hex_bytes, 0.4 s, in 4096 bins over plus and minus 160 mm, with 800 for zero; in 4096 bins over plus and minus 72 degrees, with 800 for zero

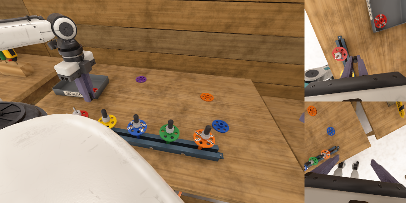R 373 221 148, 0 100 0, 66 0 -75, 128. L -254 367 436, 0 100 1, 31 -1 95, 17. Base. Head 49 42. Camera 514, 0 67 74, 100 0 0

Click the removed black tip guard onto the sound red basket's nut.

8008008008008008000008AA4FB6A3800800800FFF800800800800800
